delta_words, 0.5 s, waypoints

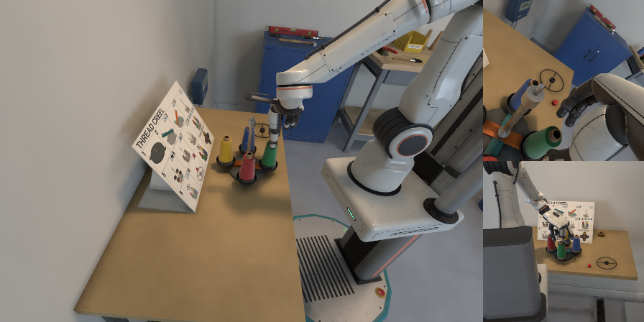R 154 495 694, 2 100 0, 16 0 99, 56, tips 21 27 177, 33 108 179, 8 99 176, -14 57 94, -31 56 84. Base. Camera 666, 5 66 75, 100 -8 0

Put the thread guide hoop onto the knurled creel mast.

R right 0 open 43t500459498i489540497m500462433r500500500l500500500 B500500500
